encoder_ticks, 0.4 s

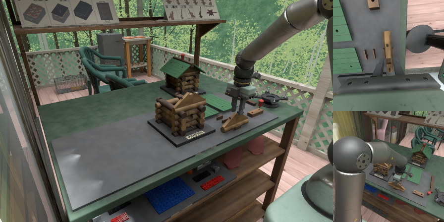R joints -4 15 -16 115 6 50 75, 467 -73 95, 0 0 -100, -100 -1 0, 27. Torso joints 473. Camera -55 643 504, 75 -50 -44, -55 -83 0
2000,2222,1865,3360,2112,2618,2899,27,473

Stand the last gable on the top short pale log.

2007,2256,1871,3380,2127,2566,2886,27,473
